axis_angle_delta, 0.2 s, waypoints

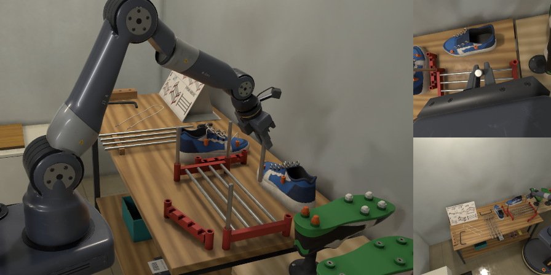R 648 -64 242, 53 -3 -85, -7 -100 0, 12. Base. Camera -219 -916 765, 56 73 -39, 81 -59 5

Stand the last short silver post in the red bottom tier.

position: 0.2 -5.9 -1.3; rotation: -0.48 0.00 -0.87 0.9; gripper: 0.0
base: 0.0 -0.1 0.0
